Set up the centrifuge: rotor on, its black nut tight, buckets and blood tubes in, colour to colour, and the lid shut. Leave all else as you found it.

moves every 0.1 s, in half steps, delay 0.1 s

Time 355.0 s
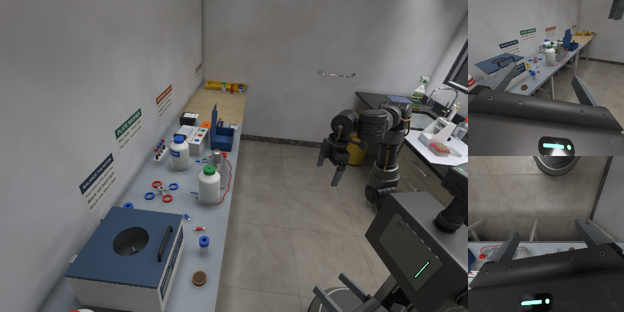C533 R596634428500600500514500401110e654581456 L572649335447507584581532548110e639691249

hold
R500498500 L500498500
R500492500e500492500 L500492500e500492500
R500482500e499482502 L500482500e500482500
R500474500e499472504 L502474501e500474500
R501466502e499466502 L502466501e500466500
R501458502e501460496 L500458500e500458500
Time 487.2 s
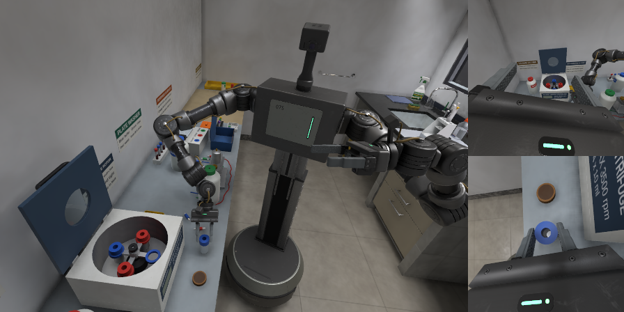C533 R483713408503581441400501496042e435623481 L555574369400507503505532594110e664616377

R500380500e485412494
R499378498e490406491
R492380493e491406495
R481384488e491408502
R465388477500498500500
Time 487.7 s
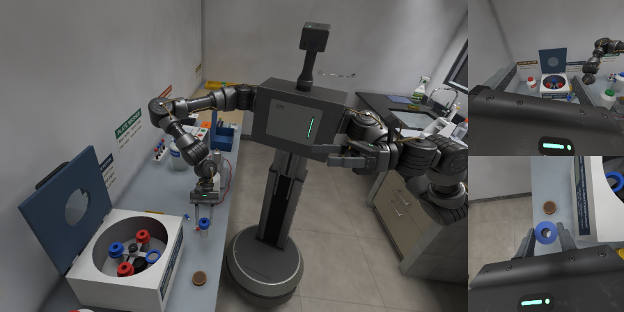C533 R483685407503581441400501495042e432603481 L555574369400507503505532594110e664616377

R449400468
R427420456499496502500
R414442446499494502500
R405468439500494500500
R399488437500496500500
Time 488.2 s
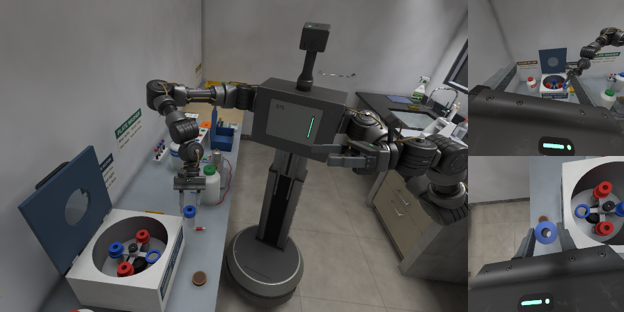C533 R469663398505581441400500492042e429588486 L556574369400507503505532594110e664616377

R401510440499496502500e503510488
R407526442499494502500e509514476
R417552449
R431574457499496502500
R458582473
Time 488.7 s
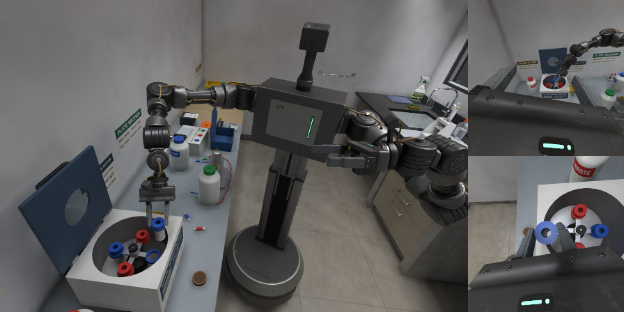C533 R445666384507581442401500488042e431592482 L555574369400507503505532594110e664616377

R479574488
R494546498
R501518502
hold
hold
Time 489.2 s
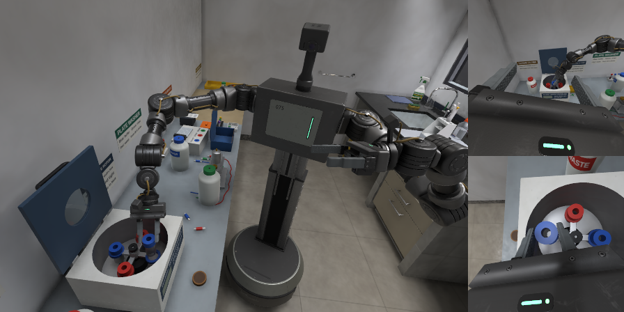C533 R439680380507581442401499487042e433600478 L555574369400507503505532594110e664616377

hold
R500514500
R499528502
R501540502
R499546502
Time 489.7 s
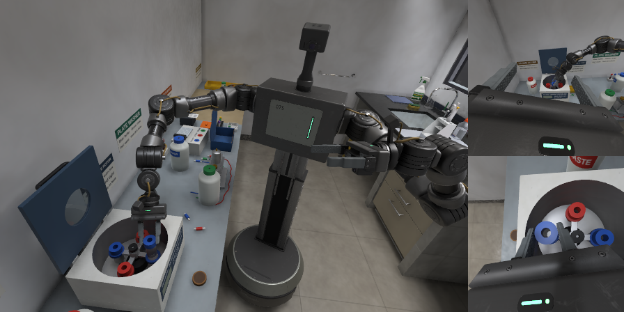C533 R439683380507581442401499487042e433602478 L555574369400507503505532594110e664616377

R500558500
R500564500
R502560501
R499550502
R499528502
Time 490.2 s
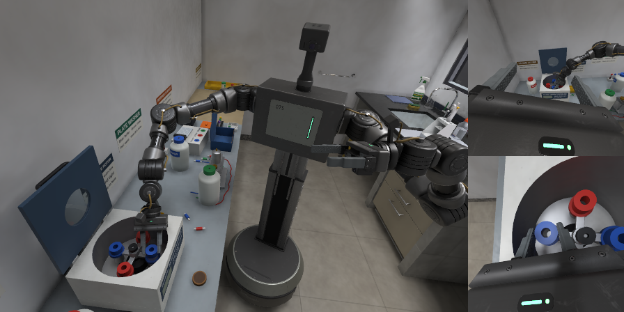C533 R439697380507581442401500487042e435611475 L555574369400507503505532594110e664616377

hold
R501502502500500500500
hold
hold
R500504500500500500514
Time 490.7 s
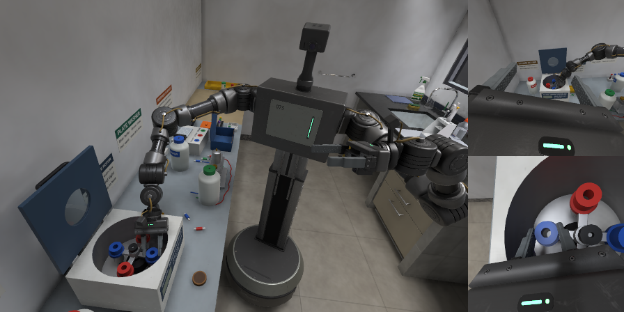C533 R439700380507581442401500487042e436613475 L555574369400507503505532594110e664616377

hold
hold
hold
R500498500
hold
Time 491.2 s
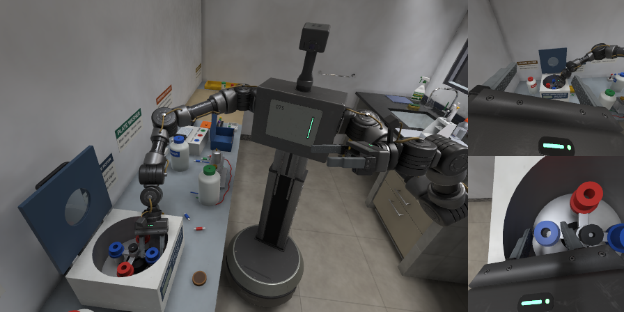C533 R439701380507581442401500487056e436614475 L555574369400507503505532594110e664616377

hold
hold
hold
R500470500
R499438502
R491410510500504500500e480438519
